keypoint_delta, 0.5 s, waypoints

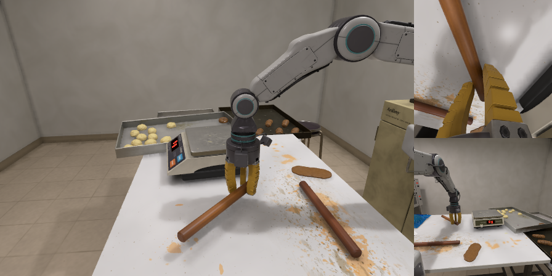R 86 388 594, 0 100 0, -74 0 67, 34. Camera 436, -1 36 93, 100 3 0

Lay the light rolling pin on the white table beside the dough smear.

R516501513484500528518500474
